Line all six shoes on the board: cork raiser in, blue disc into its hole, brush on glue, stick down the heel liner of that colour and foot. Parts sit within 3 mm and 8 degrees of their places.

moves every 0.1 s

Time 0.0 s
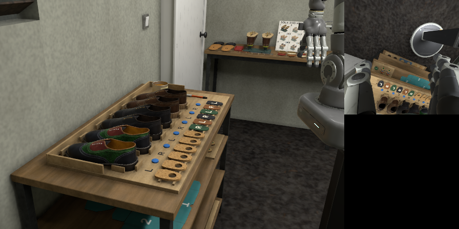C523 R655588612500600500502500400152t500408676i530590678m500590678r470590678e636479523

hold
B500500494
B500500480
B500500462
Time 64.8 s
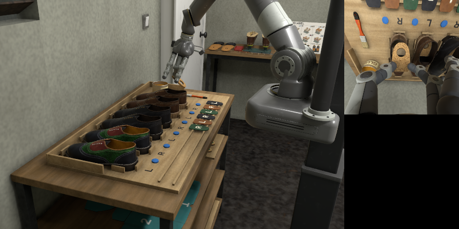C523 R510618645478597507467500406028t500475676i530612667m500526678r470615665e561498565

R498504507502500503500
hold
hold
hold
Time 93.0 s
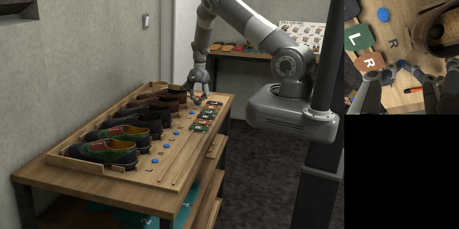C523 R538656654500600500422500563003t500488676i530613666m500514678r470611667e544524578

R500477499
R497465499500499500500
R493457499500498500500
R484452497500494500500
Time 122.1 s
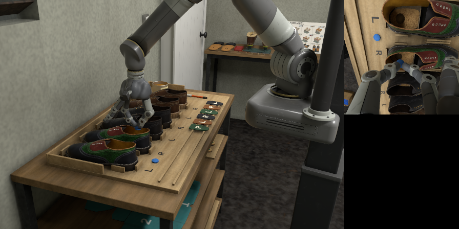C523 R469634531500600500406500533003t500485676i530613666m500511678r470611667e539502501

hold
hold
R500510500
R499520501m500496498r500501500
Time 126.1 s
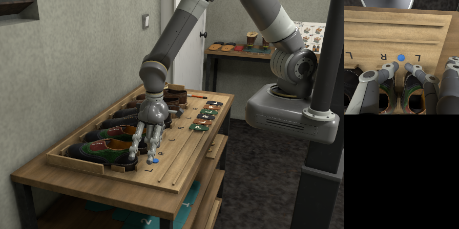C523 R487646507500600501467501406014t500481676i530619662m500518678r470625656e544496506

hold
hold
hold
hold
R500510500
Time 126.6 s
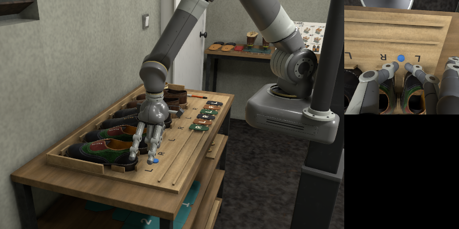C523 R487646507500600500467500406014t500481676i530619662m500518678r470625656e544496506

R500520499
R500522499
R500518500
R501512500
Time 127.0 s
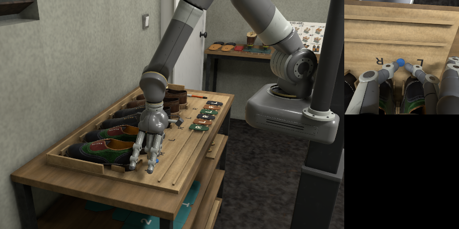C523 R487655507500600500467500406014t500481676i530619662m500518678r470625656e538501506

R501508500
R500504500
hold
hold
Rt500505500m500495500
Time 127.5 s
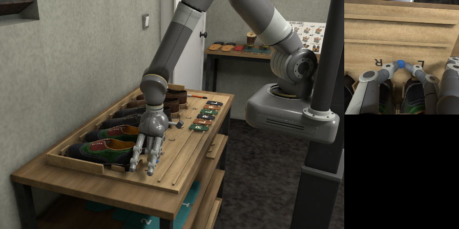C523 R487657507500600500467500406014t500481676i530619662m500518678r470625656e537502506

hold
Rt500505500m500495500
Rt500505500m500495500
Rt500505500m500495500
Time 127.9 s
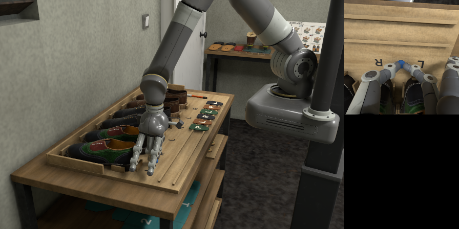C523 R487656507500600500467500406004t500486676i530619662m500513678r470625656e537502506

Rt500505500m500495500
Rt500502499i500505496m500496498r500498502
Rt500502498i500502498m500495497r500493506
Ri500499500r500493506
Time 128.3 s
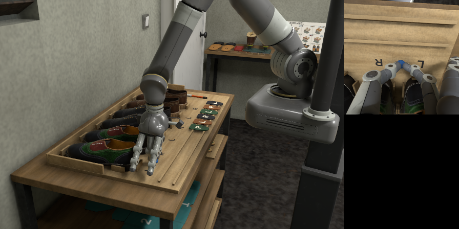C523 R487656507500600500467500406003t500487676i530620661m500513679r470623658e537502506

R500500500i500498502r500493506
Rr500494505
hold
Ri500501499r500498501
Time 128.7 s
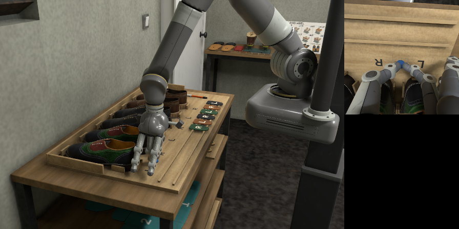C523 R487656507500600500467500406003t500486676i530616664m500512678r470615665e537502506

hold
Rr500499500
R500494500r500496502
R500485500
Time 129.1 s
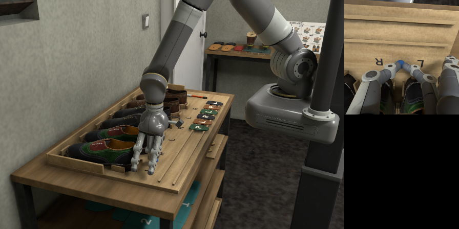C523 R487654506500600500467500406003t500486676i530613667m500512678r470612667e538502506

R499475500500502500500
R498468500500505500500
R494461499500509500500
R490454498500515500500
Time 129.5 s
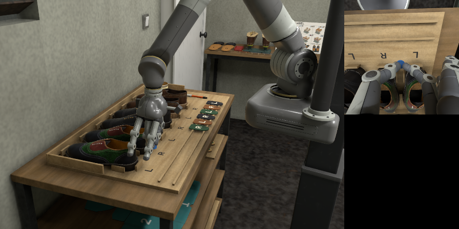C523 R485639506499600500457499410003t500486676i530613667m500512678r470610667e546494506

R486457497500522500500
R482470497500530499500
R478484496500535499500e496506483
R476495495500537499500
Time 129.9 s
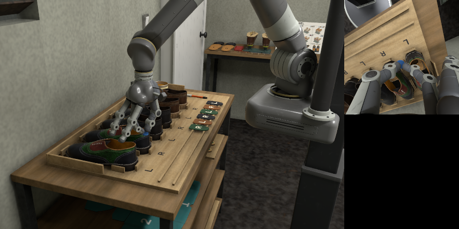C523 R477628505500600500421500439003t500486676i530613667m500512678r470610667e551492502

R477500495500537500500
R477500496501537500500
R477501496500537500500
R476503496500537500500
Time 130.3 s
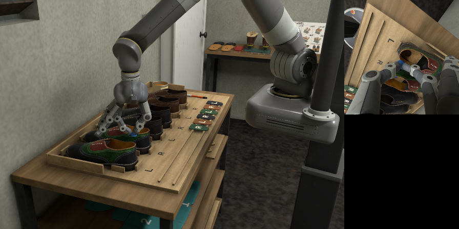C523 R466628503500600500400500492003t500486676i530613667m500512678r470610667e545498495

R478507496500533501500
R482512497500528501500
R488513498500521501500
R493511499500513501500
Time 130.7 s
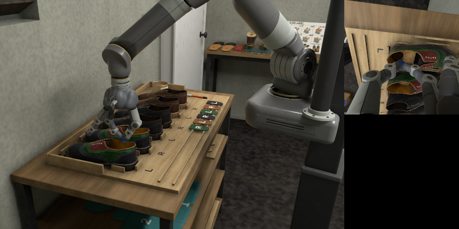C523 R459633501500600500405500530003t500486676i530613667m500512678r470610667e539505489

R496506500500506501500e496507494
R499502500
hold
hold
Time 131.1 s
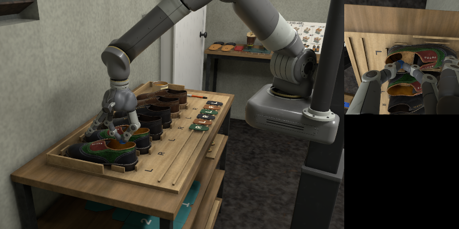C523 R459634501500600500406499533003t500486676i530613667m500512678r470610667e538507487

hold
hold
R500511499
R499521499m500496499r500501500
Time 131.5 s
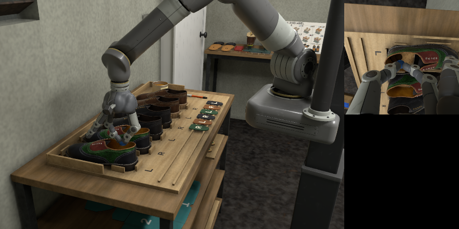C523 R459637501500600500406500533003t500486676i530613667m500512678r470610667e537508487

R499522499i500504497r500502499
R500518500i500505496
R501512501500500500500r500502499
R501508500r500502499
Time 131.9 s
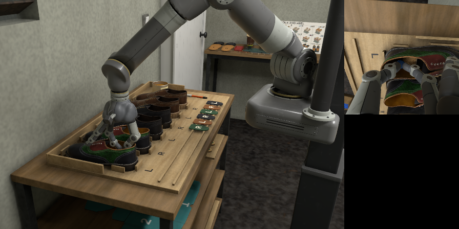C523 R459644501500600500406500533003t500486676i530615665m500512678r470613666e534512487

Ri500503497m500497498r500502499
Rt500502499i500504496r500501499
Rt500501500i500505496m500498499r500503498
R500498501t500499500i500509492m500499500r500507494
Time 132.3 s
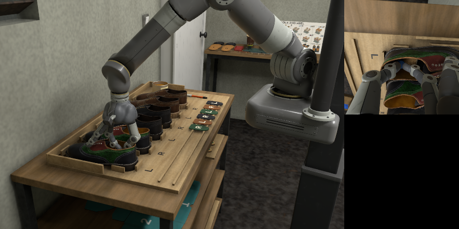C523 R459644501500600500406500533003t500486676i530615665m500512678r470616664e534512487

R499495500i500508493m500501500r500510492
R500492500t500497500i500509492m500503500
R500488500i500509492
R501484500t500496500m500504500
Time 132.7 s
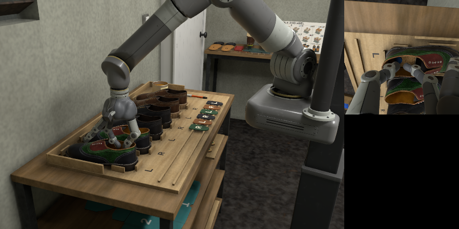C523 R458641501500600500406500533007t500484676i530621660m500514678r470624657e535511487

R500479500t500496500i500505496m500503500
R500477501t500497500
R500485501i500500499
Rm500501500
